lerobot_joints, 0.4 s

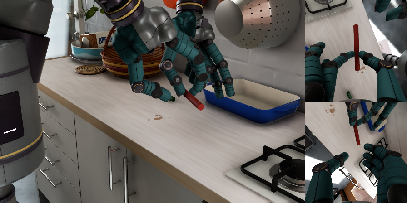R joints -29 49 13 115 25 5 -49, 477 390 204, 5 60 -80, 48 69 54, 56, tips 0 -44 232, 37 40 235, 0 40 235, -37 40 235. L joints -55 -54 -93 128 117 -47 -118, 373 524 139, 33 -29 -90, -39 -91 15, 11, tips 0 24 231, 37 -124 232, 0 -16 234, -37 -124 232. Torso joints 238. Camera 1169 -222 501, -74 57 -35, 61 79 0
{"right_j1.pos": -28.8, "right_j2.pos": 49.3, "right_j3.pos": 13.1, "right_j4.pos": 114.9, "right_j5.pos": 24.8, "right_j6.pos": 4.7, "right_j7.pos": -49.0, "right_grip.pos": 28, "right_thumb_x.pos": 0.0, "right_thumb_y.pos": -44.0, "right_thumb_z.pos": 231.5, "right_index_x.pos": 36.8, "right_index_y.pos": 40.1, "right_index_z.pos": 234.6, "right_middle_x.pos": 0.0, "right_middle_y.pos": 40.1, "right_middle_z.pos": 234.6, "right_ring_x.pos": -36.8, "right_ring_y.pos": 40.1, "right_ring_z.pos": 234.6, "left_j1.pos": -55.4, "left_j2.pos": -54.2, "left_j3.pos": -93.3, "left_j4.pos": 128.2, "left_j5.pos": 116.8, "left_j6.pos": -46.9, "left_j7.pos": -117.8, "left_grip.pos": 6, "left_thumb_x.pos": 0.0, "left_thumb_y.pos": 24.0, "left_thumb_z.pos": 231.3, "left_index_x.pos": 36.8, "left_index_y.pos": -124.4, "left_index_z.pos": 232.3, "left_middle_x.pos": 0.0, "left_middle_y.pos": -15.6, "left_middle_z.pos": 234.2, "left_ring_x.pos": -36.8, "left_ring_y.pos": -124.3, "left_ring_z.pos": 232.3, "t1.pos": 237.7}

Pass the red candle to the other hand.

{"right_j1.pos": -48.4, "right_j2.pos": 52.4, "right_j3.pos": 1.7, "right_j4.pos": 111.6, "right_j5.pos": 16.7, "right_j6.pos": 2.0, "right_j7.pos": -36.1, "right_grip.pos": 28, "right_thumb_x.pos": 0.0, "right_thumb_y.pos": -43.5, "right_thumb_z.pos": 232.0, "right_index_x.pos": 36.9, "right_index_y.pos": 40.9, "right_index_z.pos": 234.9, "right_middle_x.pos": 0.0, "right_middle_y.pos": 40.9, "right_middle_z.pos": 234.9, "right_ring_x.pos": -36.9, "right_ring_y.pos": 40.9, "right_ring_z.pos": 235.0, "left_j1.pos": -55.5, "left_j2.pos": -54.3, "left_j3.pos": -92.9, "left_j4.pos": 128.3, "left_j5.pos": 116.7, "left_j6.pos": -46.6, "left_j7.pos": -118.0, "left_grip.pos": 0, "left_thumb_x.pos": 0.0, "left_thumb_y.pos": 15.5, "left_thumb_z.pos": 228.8, "left_index_x.pos": 36.9, "left_index_y.pos": -122.4, "left_index_z.pos": 233.0, "left_middle_x.pos": 0.0, "left_middle_y.pos": -1.2, "left_middle_z.pos": 227.7, "left_ring_x.pos": -36.9, "left_ring_y.pos": -122.7, "left_ring_z.pos": 232.9, "t1.pos": 238.3}
